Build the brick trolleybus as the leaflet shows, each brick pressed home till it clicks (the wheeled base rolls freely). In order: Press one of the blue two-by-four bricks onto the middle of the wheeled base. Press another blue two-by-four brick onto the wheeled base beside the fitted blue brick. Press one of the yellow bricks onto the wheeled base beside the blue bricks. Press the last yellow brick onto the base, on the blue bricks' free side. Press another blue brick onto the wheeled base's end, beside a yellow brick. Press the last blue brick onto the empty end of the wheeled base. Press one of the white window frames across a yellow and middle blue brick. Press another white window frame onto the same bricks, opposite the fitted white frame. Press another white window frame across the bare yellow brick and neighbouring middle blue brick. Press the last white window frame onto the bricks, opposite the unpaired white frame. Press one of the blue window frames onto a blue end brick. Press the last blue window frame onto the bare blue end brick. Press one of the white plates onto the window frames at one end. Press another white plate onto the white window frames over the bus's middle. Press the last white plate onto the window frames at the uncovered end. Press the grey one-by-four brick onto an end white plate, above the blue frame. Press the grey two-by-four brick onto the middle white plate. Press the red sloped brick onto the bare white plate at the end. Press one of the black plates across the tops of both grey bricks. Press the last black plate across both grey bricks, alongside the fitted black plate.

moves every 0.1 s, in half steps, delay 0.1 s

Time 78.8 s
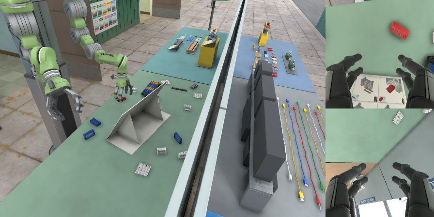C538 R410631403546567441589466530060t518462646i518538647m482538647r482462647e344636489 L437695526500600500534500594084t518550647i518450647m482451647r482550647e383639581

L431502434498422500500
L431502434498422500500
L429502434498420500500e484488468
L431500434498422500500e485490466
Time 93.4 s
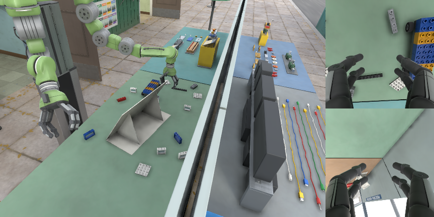C538 R414631374538567436592466518060t518462646i518538647m482538647r482462647e360635466 L522697569500600500411500546076t518546647i518454647m482455646r482545646e448629575

B548488471
B545489473
B540490476
B534491480
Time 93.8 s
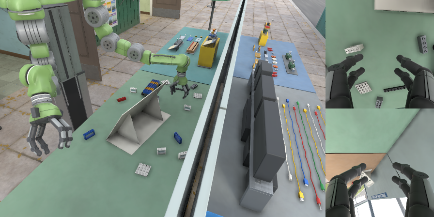C538 R414632354532567433593466510060t518462646i518538647m482538647r482462647e367635451 L539697539500600500415500553076t518546647i518454647m482455646r482545646e464629553

B526493484
B518496488
B510498494
hold
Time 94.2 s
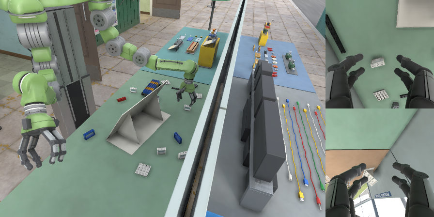C538 R413632344529567432594466506060t518462646i518538647m482538647r482462647e370635445 L546697524500600500418500557076t518546647i518454647m482455646r482545646e470629543

hold
hold
hold
hold
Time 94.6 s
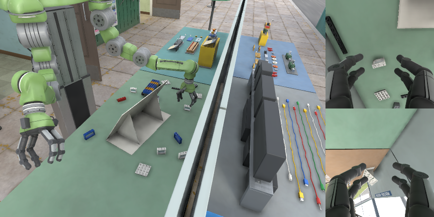C538 R413631345529567431594465506060t518462646i518538647m482538647r482462647e370635445 L546697524500600500418500557076t518546647i518454647m482455646r482545646e471629543

hold
hold
hold
hold
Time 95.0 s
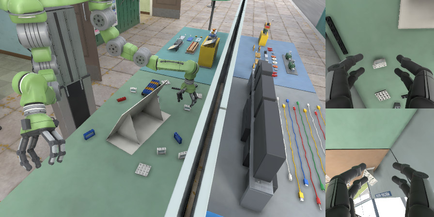C538 R413632344529567432594466506060t518462646i518538647m482538647r482462647e371635444 L546697523500600500418500557076t518546647i518454647m482455646r482545646e471629542

hold
L501498504500518500500t500495500i500505500m500506500r500494500
L503500507500538500500t500489500i500511500m500512500r500488500
L506500511500556500500t500488500i500512500m500512500r500488500
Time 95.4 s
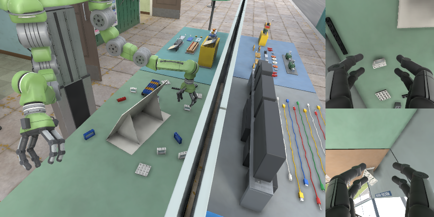C538 R413631344529567431594466506060t518462646i518538647m482538647r482462647e371635444 L546697524500600500421500561074t518545647i518455647m482456646r482544646e471629542

L507498515500566500500t500488500i500512500m500512500r500488500
L509496517500572500500m500506500r500494500
L507500517500574500500t500491498i500513497m500513497r500487497
L507498515500572498500t500498500i500502500m500501500r500498500
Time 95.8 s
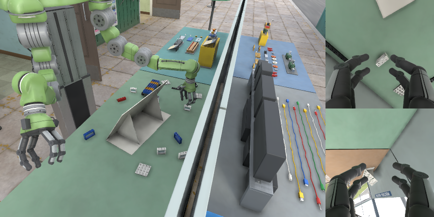C538 R413631344529567432594466506060t518462646i518538647m482538647r482462647e371635444 L548697527500600500464500593044t518529647i518470647m482470646r482530646e473629544

L507500515500570500500t500497500i500505500m500504500r500496500
L507506515500566500500t500485496i500520494m500519495r500481495
L507512513500558500500t500499501i500501501m500500501r500500501
L503522507500540500500
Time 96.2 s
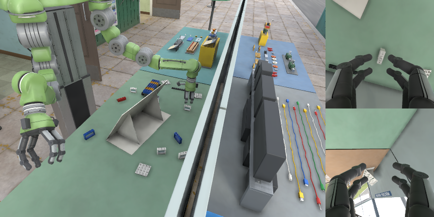C538 R413631344529567432594466506060t518462646i518538647m482538647r482462647e371635444 L550698530500600500513500599019t518519644i518484644m482483644r482517644e475630545

L501526506500524498500t500508502m500490503
L499518504500512498500
Li500498500
hold
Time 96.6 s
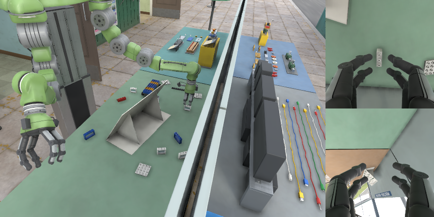C538 R413631344529567432594466506060t518462646i518538647m482538647r482462647e371635444 L551703531500600500530500595035t518526647i518475647m482474647r482526647e475631545

hold
L496524499502498500500t500498500i500501500m500501500r500499500
L495546497t500492498i500513497m500512497r500488497
L495540497t500498500i500503500m500502500r500497500
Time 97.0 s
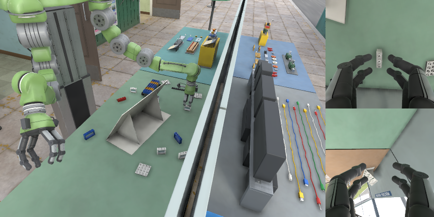C538 R413631344529567432594466506060t518462646i518538647m482538647r482462647e371635444 L551706531500600501529500596034t518525646i518475647m482475646r482525647e476631545

L498518500t500495499i500508498m500507498r500492498
L496508503t500486496i500519493m500519493r500481493
Lt500500501i500497501m500498501r500502501
L496498501t500505502r500508503
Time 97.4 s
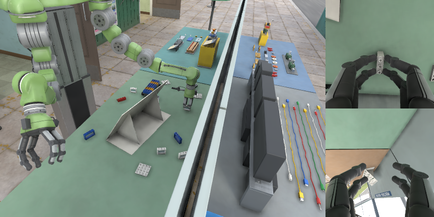C538 R413631344529567432594466506060t518462646i518538647m482538647r482462647e371635444 L551711531500600501529499596013t518516645i518487644m482486644r482514644e476631545

Lt500499500i500502500m500502500r500498500
Lt500482493i500526489m500524490r500475489
Lt500471485i500541476m500540477r500459476
Lt500500501i500500501m500501501r500499501
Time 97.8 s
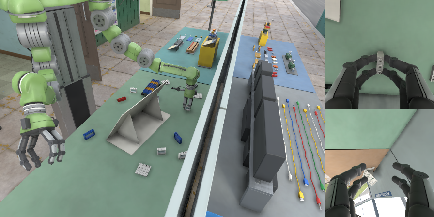C538 R413631344529567432594466506060t518462646i518538647m482538647r482462647e371635444 L551711531500600501529499596010t518514645i518488644m482487644r482513644e476631545

Lt500488495i500517493m500517493r500482492
Lt500476487i500532480m500533480r500466479
Lt500471482i500539472m500540472r500459471
L498490500t500472483m500539473r500460472
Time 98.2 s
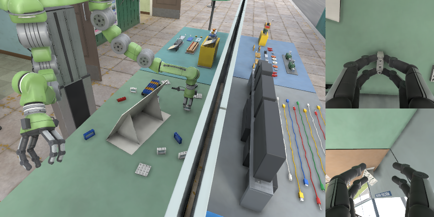C538 R413631344529567432594466506060t518462646i518538647m482538647r482462647e371635444 L551711531500600501529499596009t518514645i518489644m482487644r482512645e476631545

L498480500r500461473
L498460500t501473484
L498444500
L498438500
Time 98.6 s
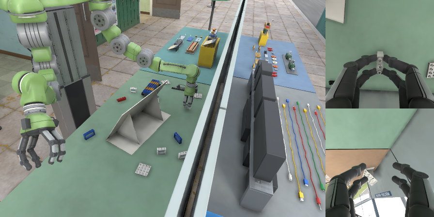C538 R413631344529567432594466506060t518462646i518538647m482538647r482462647e371635444 L551705531501600501529499596009t518513644i518488644m482487644r482512644e475631545

L496448501
L498468502
hold
hold
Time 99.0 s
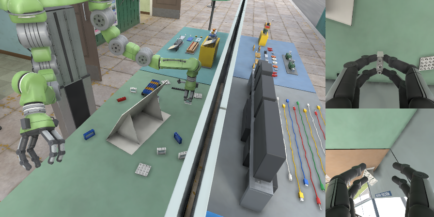C538 R413631344529567432594466506060t518462646i518538647m482538647r482462647e371635444 L551696531501600501529499596009t519513644i518488644m482487644r482512644e474630545

L498500500
L494498503500498500500
L475496521500486500500
L455494543500472500500
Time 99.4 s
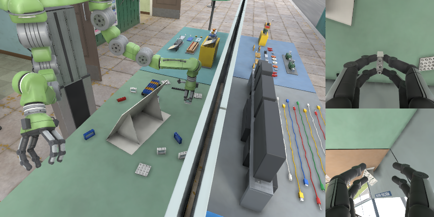C538 R413631344529567432594466506060t518462646i518538647m482538647r482462647e371635444 L550696531500600501527499596009t519513644i518488644m482487644r482512644e474629545

L435492565500460500500e439542532
L421490578498452500500
L416490583498448502500
L414490585500446502500
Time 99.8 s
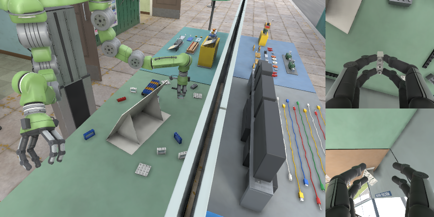C538 R413631344529567432594466506060t518462646i518538647m482538647r482462647e371635444 L536694546501600500496500600009t519513644i518488644m482487644r482512644e461638551

L416492585500446502500
L416492583500446502500
L416492583500446502500
L414492585500446502500
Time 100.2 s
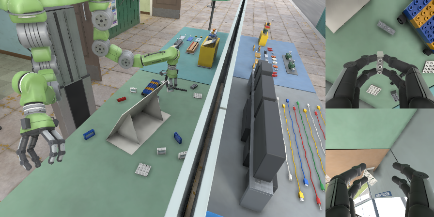C538 R413631344529567432594466506060t518462646i518538647m482538647r482462647e371635444 L516692566501600500453501588009t519513644i518488644m482487644r482512644e439641559

L416492585500446502500
L416492585500446502500
L416492585500446502500e447500502
L416494583502446502500e453502497
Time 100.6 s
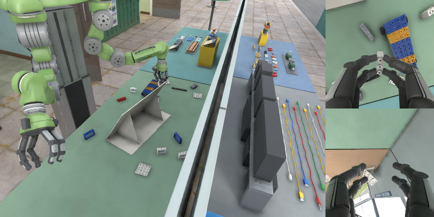C538 R413631344529567432594466506060t518462646i518538647m482538647r482462647e371635444 L500690581501600499425501567009t519513644i518488644m482487644r482512644e429641560

L423500578502450502500e460502495
L433508567500456502500e473502495
L450520550500468502500
L469526532502480502500
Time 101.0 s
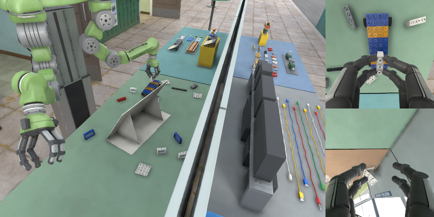C538 R413631344529567432594466506060t518462646i518538647m482538647r482462647e371635444 L484692597500600499406501535009t519513644i518488644m482487644r482512644e419642559

L485518515
L495506505t499474485
hold
hold
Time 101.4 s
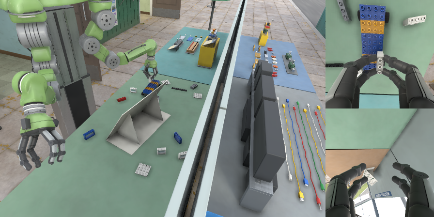C538 R413631344529567432594466506060t518462646i518538647m482538647r482462647e371635444 L482694599500600500405500532009t518513644i518489644m482487644r482512644e418643558

hold
L498506502
L499514504500498500500
L501514504
L500508502
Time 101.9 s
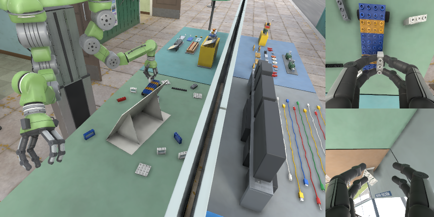C538 R413631344529567432594466506060t518462646i518538647m482538647r482462647e371635444 L482696600500600500405500531009t518513644i518489644m482487644r482512644e418643558

L498506500
hold
L496504501
hold
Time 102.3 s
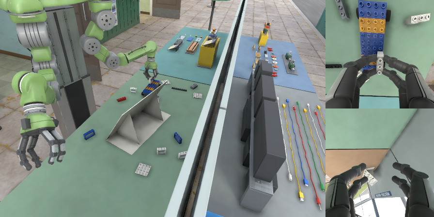C538 R413631344529567432594466506060t518462646i518538647m482538647r482462647e371635444 L482697600500600501405499531009t518513644i518489644m482487644r482512644e418644558

L498502502
L502504500
L500506500
L498510500
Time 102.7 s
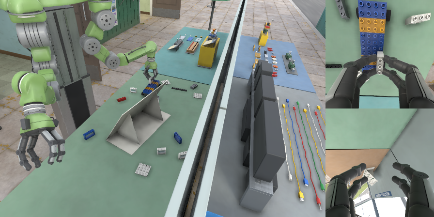C538 R413631344529567432594466506060t518462646i518538647m482538647r482462647e371635444 L483697600500600501405499531009t518513644i518489644m482487644r482512644e418644559

L496512501
L498512500
L498512502
hold
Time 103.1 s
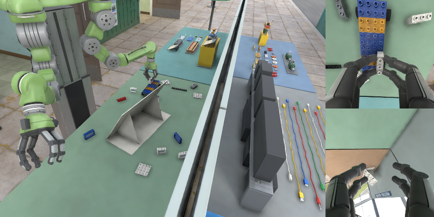C538 R413631344529567432594466506060t518462646i518538647m482538647r482462647e371635444 L482698600500600501405500531009t518513644i518489644m482488644r482512644e418644558

L498512500498500500500
hold
L498506500
L498502500
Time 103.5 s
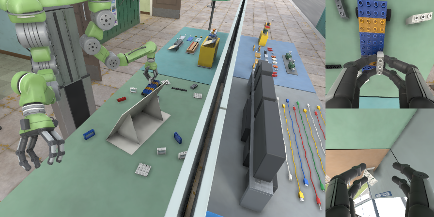C538 R413631344529567432594465506060t518462646i518538647m482538647r482462647e371635444 L482698600500600500405500531009t518513644i518489644m482487644r482512644e418644559

hold
L498502502
hold
hold
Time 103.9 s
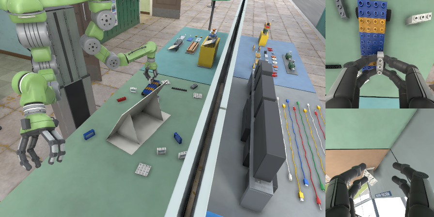C538 R413631344529567432594466506060t518462646i518538647m482538647r482462647e371635444 L482698600500600500405500531009t518513644i518489644m482487644r482512644e418644559

Lt501479490i500530482m500531482r500469482
Lt500493497i500511495m500512495r500488495
L498502500t500501500i500500501m500500501r500500501
Li500499500m500499500r500501500
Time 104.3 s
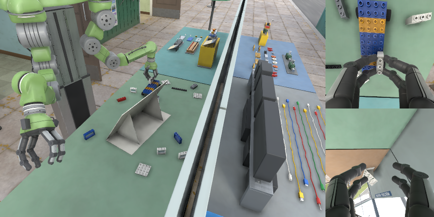C538 R413631344529567432594466506060t518462646i518538647m482538647r482462647e371635444 L482698600500600500405500531010t518514645i518488644m482487644r482513644e418644559

Lt500501500i500499500m500499500r500501500
Lt500502499i500499499m500499499r500501499
Lt500502500
Lr500501500
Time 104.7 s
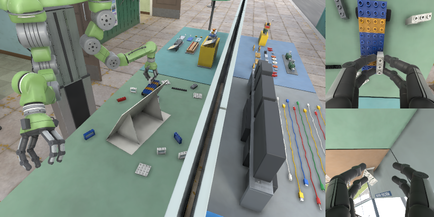C538 R413631344529567432594466506060t518462646i518538647m482538647r482462647e371635444 L482699600500600500405500531015t518517644i518486644m482484645r482515645e418644558

L498494502t500499500
L498466502
L504436497500502498500
L529416480500508490500t500501501i500497501m500498501r500502501
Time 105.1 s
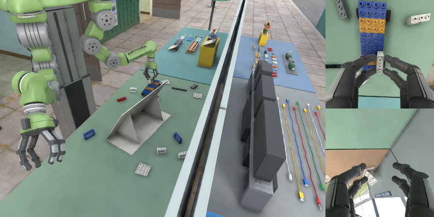C538 R413631344529567432594466506060t518462646i518538647m482538647r482462647e371635444 L482696600500600500405500531015t518517644i518485644m482484644r482516645e418643559

L558410461499514482500t500503501i500495501m500496501r500504501
L581418446499518474500t500504502i500495502m500496502r500504501
L596426435500522469500i500496502m500496502r500504501
Re500498500 L599428433502524467500i500497501e529502505
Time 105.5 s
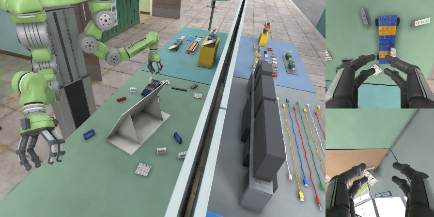C538 R413631344529567432594466506060t518462646i518538647m482538647r482462647e371635444 L494678592512599500409511539021t518519646i518482645m482481645r482519646e421638559

L599426433504524467500t501501500
L600424434504524467500
L597418433506522466500
L595414433508522466500
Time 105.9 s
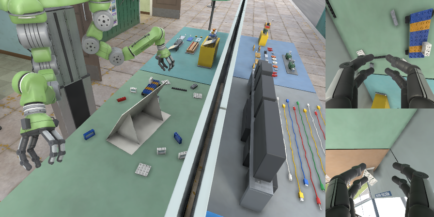C538 R413631344529567432594466506060t518462646i518538647m482538647r482462647e371635444 L517662577535594499422530555026t519521646i518479646m482479647r482521646e428637560

L593412434508522466500
L593408432509522464500
L589406434512520465500
L580408440512518467500
